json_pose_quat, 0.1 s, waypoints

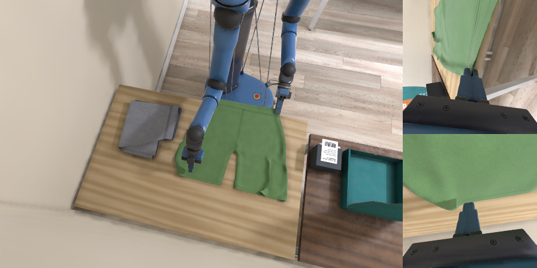R 429 -617 52, 37 -36 -85, 70 72 0, 0. L 391 -53 13, 62 -60 -50, -36 35 -86, 3. Base. Camera 679 -680 1280, -29 15 -94, 51 86 -2
{"right": {"position": [0.429, -0.617, 0.052], "rotation": [0.250, 0.361, 0.893, -0.102], "gripper": 0.000}, "left": {"position": [0.391, -0.053, 0.013], "rotation": [0.194, -0.338, 0.799, -0.459], "gripper": 0.003}, "base": [0.000, 0.000, 0.000]}

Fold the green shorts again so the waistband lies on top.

{"right": {"position": [0.440, -0.617, 0.037], "rotation": [0.226, 0.364, 0.899, -0.093]}, "left": {"position": [0.390, -0.052, 0.013], "rotation": [0.196, -0.340, 0.797, -0.460]}}
